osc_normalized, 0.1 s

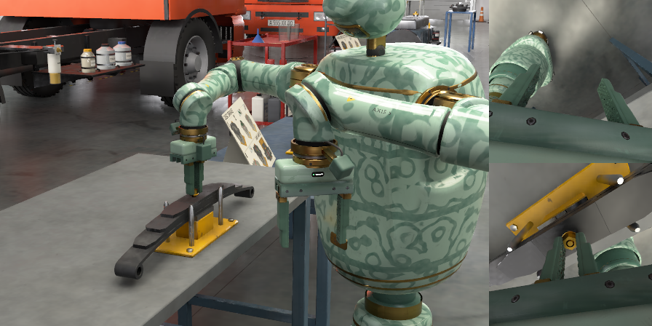R 322 -363 123, 0 0 -100, -93 -36 0, 16. L 406 292 228, -1 -1 -100, 95 -31 -1, 79. Base. Camera 989 1192 619, -44 -86 -25, -89 46 0

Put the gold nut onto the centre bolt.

[0.002, 0.001, -0.002, 0.002, -0.001, -0.334, 1.00, 0.000, 0.000, 0.000, 0.000, 0.000, 0.000, -0.44, 0.000, 0.000, 0.000]
